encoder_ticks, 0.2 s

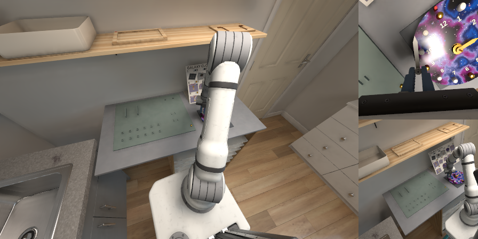R joints 30 30 110 0 39 3, 492 -252 89, 1 0 -100, -56 -83 0, 13. Torso joints 578. Base. Head -21 50. Camera -4 122 705, 60 -23 -76, -36 -93 0
2394,2392,3305,2052,2489,2086,13,578,0,0,2048,1806,2615

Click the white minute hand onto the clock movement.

2461,2408,3267,2047,2511,1830,0,578,0,0,2048,1806,2614
